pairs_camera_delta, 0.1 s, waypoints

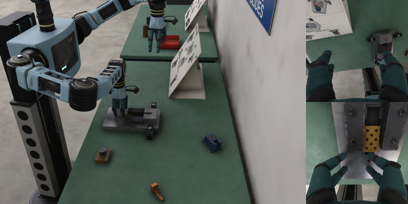R -151 38 1406, 1 84 55, -8 55 -83, 45, tips 18 -31 131, 19 30 131, -19 30 131, -19 -31 131. L 22 -267 1386, 1 84 55, -25 53 -81, 112, tips 19 66 131, 19 -66 131, -19 -66 131, -19 66 131. Base. Camera 847, -1 -84 -55

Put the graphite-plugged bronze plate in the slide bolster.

R: position x=+11 y=+0 z=-1 rotation rx=+0.1 ry=-0.1 rz=+0.1 grip=+1 thumb thumb_x=+0 thumb_y=-1 thumb_z=+0 index index_x=+0 index_y=+0 index_z=+0 middle middle_x=+0 middle_y=+0 middle_z=+0 ring ring_x=+0 ring_y=+0 ring_z=+0 | L: position x=+0 y=+0 z=+0 | base forward=+0 left=+0 turn_left=+0.0
